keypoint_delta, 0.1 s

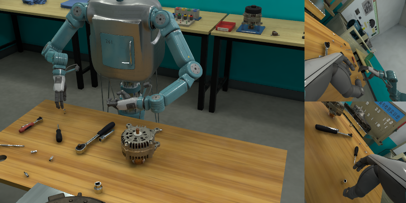R -470 889 1607, 0 100 -1, -4 -1 -100, 67, tips 15 6 124, 24 87 125, 7 90 125. L -195 794 1495, -66 -6 75, 74 -25 63, 19, tips 17 -23 107, 17 -70 108, 6 -44 74. Base. Camera 958, -1 48 87, 100 1 0

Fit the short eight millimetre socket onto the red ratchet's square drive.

R500500500499500477501500522t500513500i500488500m500488500 L500500500503499503497501497t500500500i500500500m500500500 B500500500
